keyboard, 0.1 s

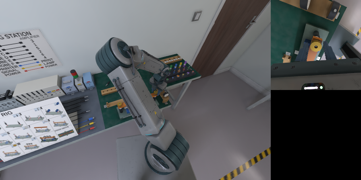R 152 636 485, 0 100 0, 72 0 -70, 39. Base. Head -9 52. Camera 772, 0 78 62, 100 0 0

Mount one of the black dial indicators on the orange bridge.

> r6
